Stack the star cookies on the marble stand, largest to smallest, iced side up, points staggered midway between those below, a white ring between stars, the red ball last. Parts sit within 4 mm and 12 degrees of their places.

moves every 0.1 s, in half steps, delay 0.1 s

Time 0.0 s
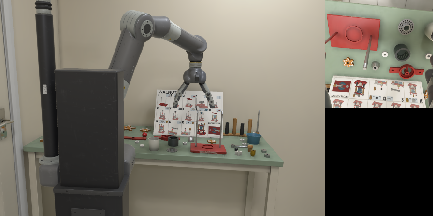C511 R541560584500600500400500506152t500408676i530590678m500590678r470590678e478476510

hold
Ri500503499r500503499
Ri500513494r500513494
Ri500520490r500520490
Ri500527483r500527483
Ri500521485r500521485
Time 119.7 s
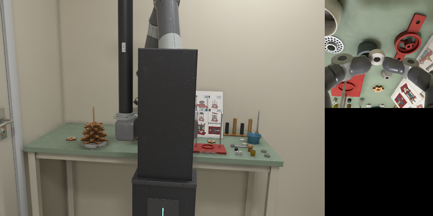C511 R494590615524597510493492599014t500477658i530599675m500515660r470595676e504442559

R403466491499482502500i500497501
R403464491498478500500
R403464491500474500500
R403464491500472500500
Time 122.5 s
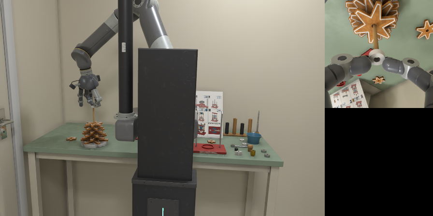C511 R411570608513597522433492574014t500477658i530594676m500515660r470595676e481449564

R500538500
R500552500
R500564500
R500560500
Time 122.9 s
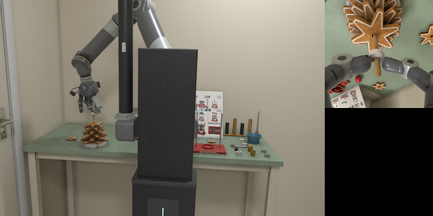C511 R411580608513597522433492574014t500477658i530594676m500514660r470595676e477452568

R502550500
R502536500
R500524498
hold
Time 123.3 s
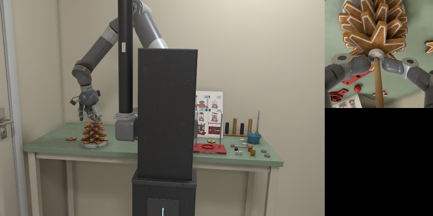C511 R411590608513597522433492574014t500477659i530594676m500514660r470595676e473456572

R502502500
hold
hold
R500500500t500503499m500494497
R500498500t500501500m500498499
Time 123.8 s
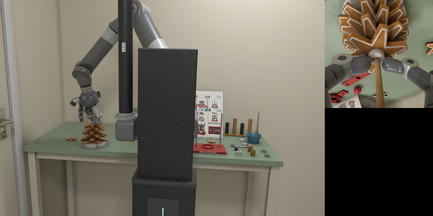C511 R411591608513597522433492574014t500477658i530594676m500515660r470595676e472457572

R490494494t500499500m500501500
R479488489t500498500m500502500
R461482491t500496500m500504500
R447482501t500494500i500506497m500509500r500505498
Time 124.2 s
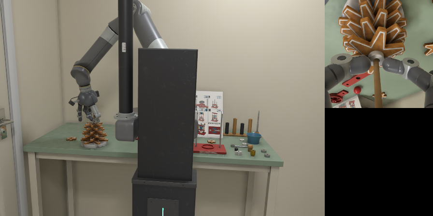C511 R409590607513597522433492574015t500476659i530594676m500515660r470595676e471457572

R434484523i500516491m500510500r500517491
R429490546t500498500i500520488r500520489
R436500567i500519488r500519488
R446510579499494502500i500515489r500513490
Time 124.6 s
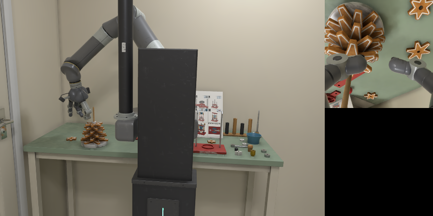C511 R395586612513597522433492574030t500471658i530608669m500525660r470609669e464463574

R461524584500484506500r500508493e489550548
R476540584500474508500i500506495r500505496
R491556579499470511500r500503497
R501566572499468511500r500505496
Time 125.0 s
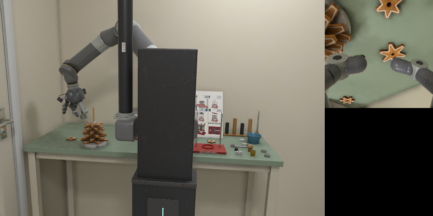C511 R386591629508597521426492567031t500471658i530623658m500526660r470620661e460475584

R509574562499468511500
R515576552499470511500t500500499
R518568539498476509500r500501499
R517558527498482507500
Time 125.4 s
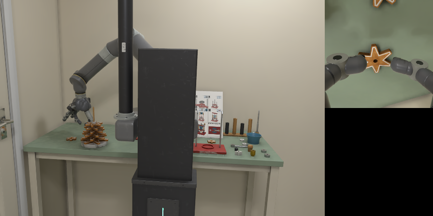C511 R387607643497598520413488548031t500472658i530625657m500526660r470624657e464485595

R512544516499490504500
R508532508
R505516503
hold
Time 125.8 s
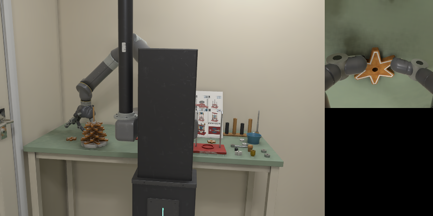C511 R389618647493598518410486540031t500472658i530625657m500526660r470625657e466491600

hold
hold
R500506500t500504500m500495499
R500514500t500505500
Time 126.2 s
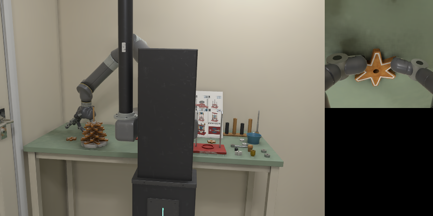C511 R389618648493598518410486540031t500472658i530625657m500526660r470625657e466492601

R500516498m500495500
R500510498500498502500t500503500m500495500
R500504500t500503500m500495500
Rt500503500m500495500
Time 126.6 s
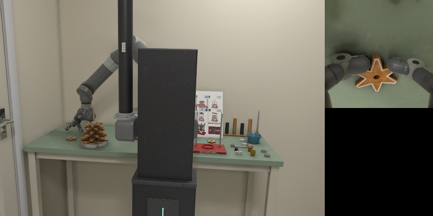C511 R389621647492598518410485540021t500476658i530625657m500521660r470625657e466493601

Rt500503500m500495500
Rt500504500m500495500
Rt500504500m500495500
Rt500504500m500495500
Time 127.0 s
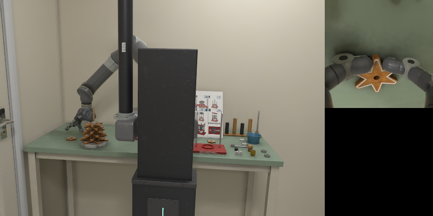C511 R389621647492598518409485540012t500479658i530625657m500514660r470625657e466493601

Rt500501500m500499500
Rt500503498i500498502m500494497r500498502
Rt500506496i500493506m500489493r500493506
R500500500t500509494i500493506m500484490
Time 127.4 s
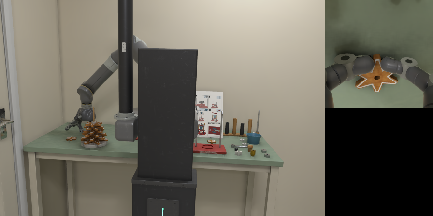C511 R389621647492598518409485540008t500481658i530624658m500513660r470624658e466493601

R501488498i500492506r500492506
R503472495t500511494i500492506m500483490r500492506
R505452488500494500500i500492506r500492506
R509438479500486498500i500492505r500492505e529456491
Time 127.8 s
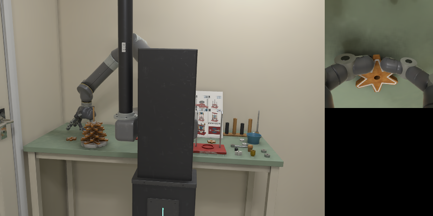C511 R390617647492598518409485539008t500481658i530614666m500512660r470614666e466491600

R514424472500476498500i500492505r500492505e540446488
R520416464500470498500i500492505r500492505e547438482
R525414459500466498500i500492505r500492505e550436477
R526416454499466496500e551440475
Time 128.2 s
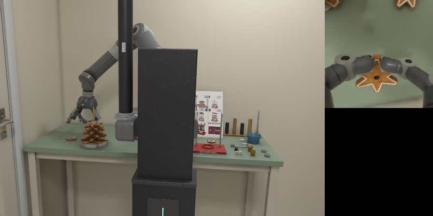C511 R393600640489598517403486521008t500481658i530604672m500512660r470604672e475479597

R527418452499466496500
R527420452499466496500
R529420450498466499500
R530424447498466499500
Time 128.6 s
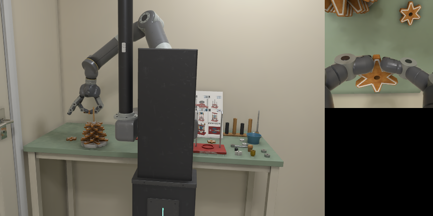C511 R399582629487598514401487494008t500481659i530599675m500512660r470600675e486465590

R533428442499466496500
R534434436499466496500
R536448431499466496500
R540466428499468496500
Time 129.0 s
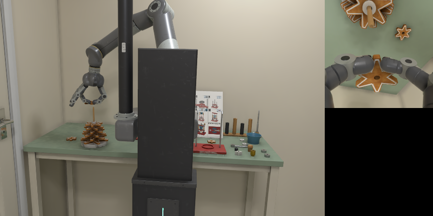C511 R406567616485598511406489469008t500481659i530599675m500512660r470600675e498454580

R537486433498472499500e537474466
R529500443498478499500e530484478
R521508460e517490484
R514508472e507494488
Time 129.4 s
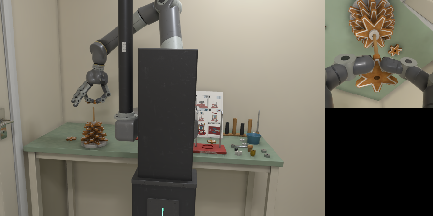C511 R414564602484598508413490451008t500481659i530599675m500512660r470599675e506447572

R508504484
hold
hold
hold
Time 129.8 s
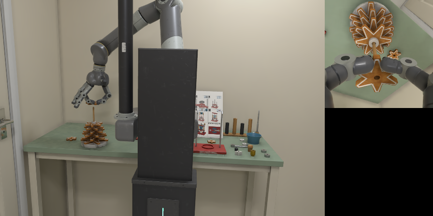C511 R415565600484598508413490452008t500481659i530599675m500512660r470599675e507446570

R498510500500500498500
R498518500
R498520499500500498500
R500520498
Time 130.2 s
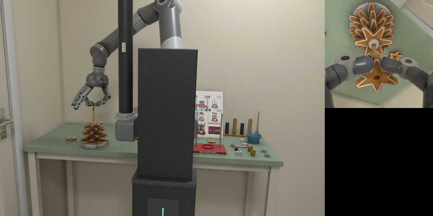C511 R415568600485599507413491452008t500481659i530599675m500512660r470599675e506447571

R500518498
R500520500
R500530502
R500538500
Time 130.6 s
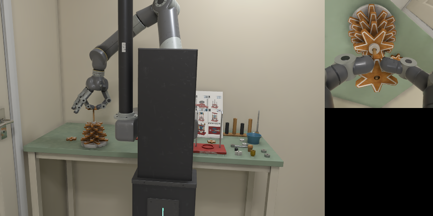C511 R415572600486599507413491452008t500481659i530599675m500512660r470599675e504449574

R500542500
R502544500
R502546500
R500542500
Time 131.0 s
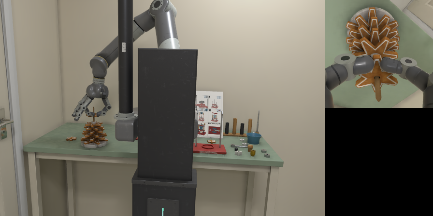C511 R415582600486599507413491452008t500481659i530599675m500512660r470599675e501452578

R500534500
R502524500
R500512498
hold
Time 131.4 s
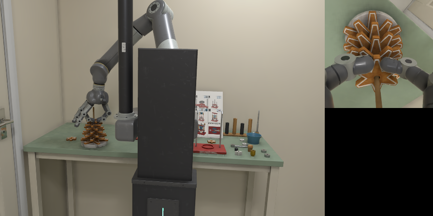C511 R415589599486599507413491452008t500481659i530599675m500512660r470599675e497455582

hold
hold
Rt500509495m500488493
R502496500t500503498m500496498
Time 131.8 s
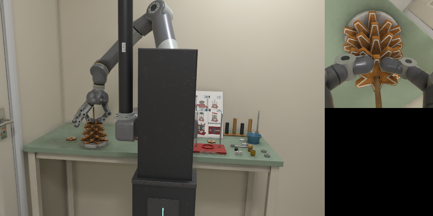C511 R415589600486599507413491452008t500481659i530599675m500512660r470599675e497455582

R510490489t500499500m500501500
R522486480t500498500m500502500
R546482476t500495500i500502499m500506500r500502499
R566480477t500489500i500512493m500513500r500512493
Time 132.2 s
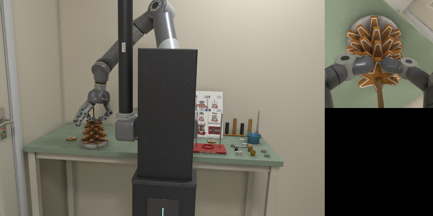C511 R418587597485599507413491452009t500480658i530599675m500513660r470600675e499453579

R590488490t500487500i500515491m500516500r500515491
R604496505t500491500i500513491r500513491
R608504519i500509493r500509493e552476454
R605510525500502498500i500506495r500508493e547484464
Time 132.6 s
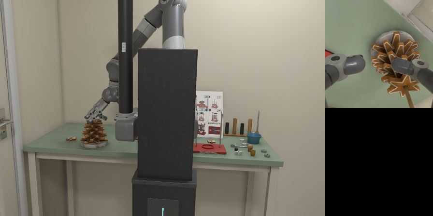C511 R438585596485599508413491452036t500469658i530614666m500529660r470614666e511445568

R602514530500508498500r500509493
R602516536500514498500i500507494
R602516538500516498500r500504497
R600516539500516498500
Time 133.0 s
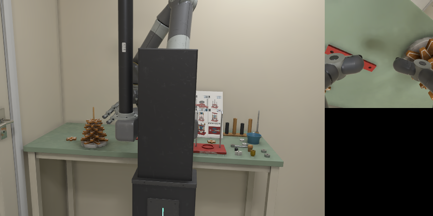C511 R461588603486599509410491458039t500468658i530616664m500530660r470624658e522443562

R599518541500516498500i500505496
R599518543500516498500
R598518546500516498500i500505496
R597516544499514496500i500505495r500501499
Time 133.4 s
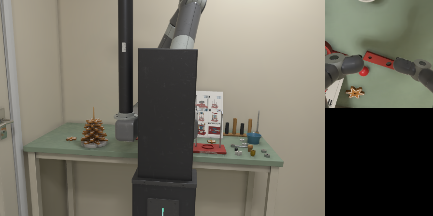C511 R484592612487599509405491469039t500468658i530620661m500530660r470624658e532445562

R597516544499514496500i500504496
R597516544500516498500i500504496
R599516541500516498500i500503497
R601516541500516498500
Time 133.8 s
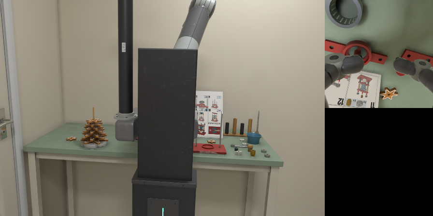C511 R505596622489599509402491480039t500468658i530621661m500530660r470623658e543449563

R600516539500516498500
R599514535500514498500i500503497
R602512530500514498500i500503497
R603512526500516498500i500503497
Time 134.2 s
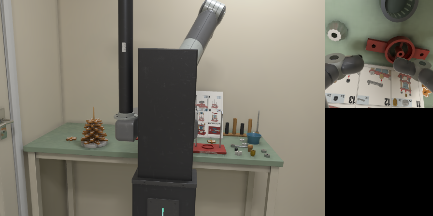C511 R528599630490599509401491492039t500468658i530619662m500530660r470623658e554454564

R605512517500516498500i500503497
R608512510500516498500i500503497
R608510502500516498500e545522481
R606512494500516498500i500505496
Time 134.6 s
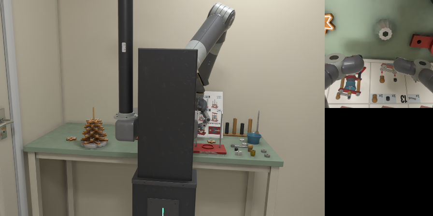C511 R552602634492599510400492504039t500468658i530616665m500530660r470623658e564460561

R606514488500514498500i500506495
R605514484500514498500i500506495
R604516478500516498500i500505496
R603518474500516498500i500505496
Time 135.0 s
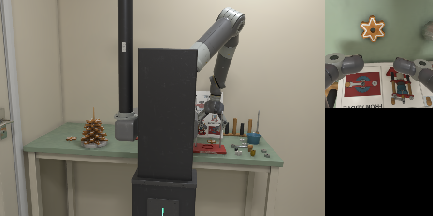C511 R575605631494599510401492515039t500468658i530619662m500530660r470623658e573465556

R602520472498516499500i500504496
R602522471498514500500
R599526469500514500500i500503497
R596528470500514498500i500503497
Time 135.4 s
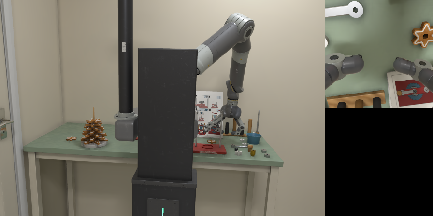C511 R598610624494599509404492526039t500468658i530621661m500530660r470623658e581471551

R584526473500514498500
R569526479500512498500
R548524486i500503497
R529520491e515522494
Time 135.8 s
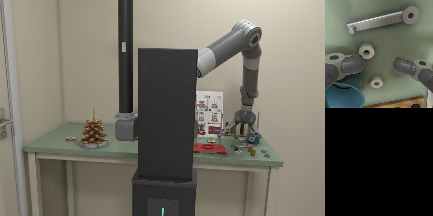C511 R616616619495599509407492535039t500468658i530620661m500530660r470623658e588478548

R514510497i500503497e509512496
Ri500503497
Ri500503497
Ri500507494
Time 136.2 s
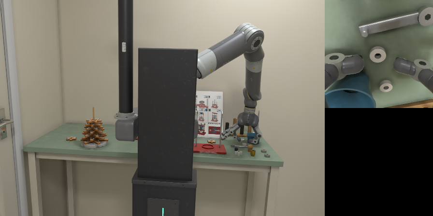C511 R618618618496599509407493535039t500468658i530618663m500530660r470623658e590481547

R500500500t500505500m500496500
R500506498t500513500m500488500
R498514499m500488500
R498514500t500510500m500488500
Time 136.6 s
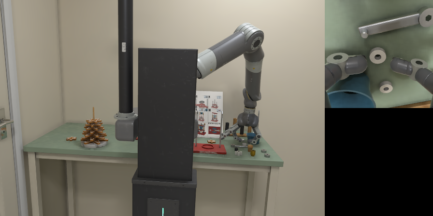C511 R618619618496599509407493535025t500475658i530624657m500523660r470623658e590481547

R500510500t500507500m500495500
R500508500t500494500m500499499
Rt500496499i500498501m500496498r500499500
Rt500499499i500494505m500492497r500495504
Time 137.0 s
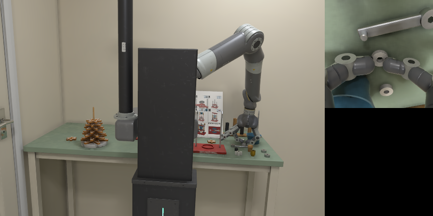C511 R618620618496599509407493535011t500481656i530625657m500515659r470623658e591482548

Ri500493506r500492507
R500502498i500492506r500493505
R496490499t500502501i500492506r500495504
R492476500t500502501i500492506m500499500r500495503
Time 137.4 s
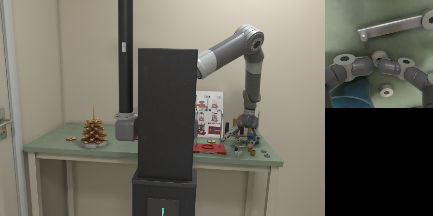C511 R618620618496600509407493535003t500481655i530616664m500508657r470612667e591482548

R494480500t500501502i500499501m500506503r500499501
R498492499t500502502i500512490r500510492
R500500500i500512490
Rt500499501i500510492m500504501
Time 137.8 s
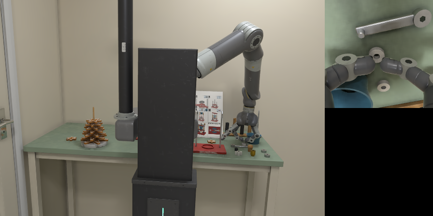C511 R617617618496599509407493535006t500483657i530618662m500513659r470615665e590480547

R502502500t500490501m500511501r500507495
R506504500t500484502m500516501r500505496
R506504500m500513500r500505496
Rr500505496
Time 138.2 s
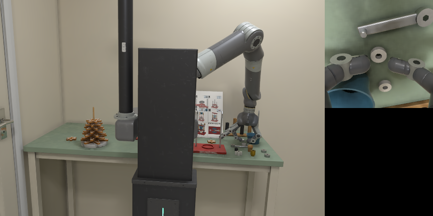C511 R618618618496599509407493535028t500473659i530625657m500525660r470621661e590481547

Rt500496500
Rt500498499
Rt500499499
R500502500t500510499m500494500
R496508501t500513500m500488500
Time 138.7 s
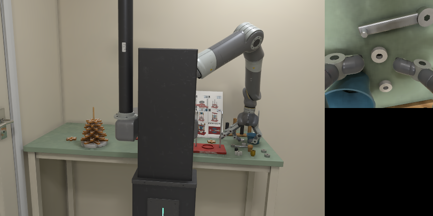C511 R618618618496599509407493535038t500468658i530625657m500530660r470624657e590481547

R495514503m500488500
R497516503t500508500m500490500
R500512500t500506500m500495500
Rt500495500m500498499r500499500
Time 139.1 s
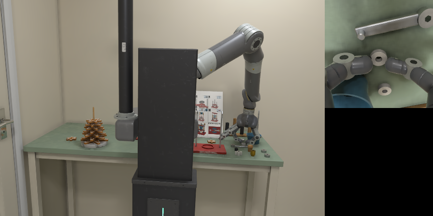C511 R618620619496599509407493535013t500481657i530625657m500517660r470625657e591482548

Rt500497500i500497503m500495498r500497503
Rt500499499i500492507m500492497r500493506
Ri500491508r500492506
R500500498i500491507m500496499r500490508
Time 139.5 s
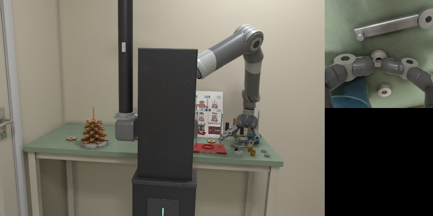C511 R617621619496600509407493535006t500482655i530622659m500512658r470622659e591482548

R498488499t500501502i500491507r500493505
R490470500t500500503i500497502m500506503r500502499
R476448504500494500500t500501502i500509493r500512490
R465442507500488500500i500513489
